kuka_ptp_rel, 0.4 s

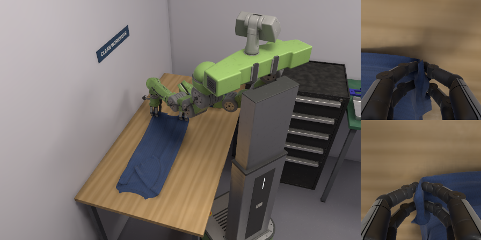R joints -34 18 26 57 137 123 39, 507 87 68, 4 1 -100, -67 74 -2, 1, tips 18 -9 147, 18 8 145, -18 9 144, -18 -9 145. L joints 3 38 18 34 146 107 -84, 658 227 66, 3 0 -100, 67 -74 2, 0, tips 19 6 147, 18 -10 147, -18 -14 145, -18 4 146. Torso joints 767. Base. Camera -866 847 1344, 68 -36 -63, -50 -87 -4

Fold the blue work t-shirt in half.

R: PTP_REL {A1 1.28, A2 -2.78, A3 5.67, A4 2.89, A5 -6.73, A6 5.13, A7 -5.54}
R: GRIP(0.0)
L: PTP_REL {A1 -1.52, A2 -2.58, A3 4.40, A4 4.56, A5 -0.05, A6 2.34, A7 0.93}
L: GRIP(0.0)
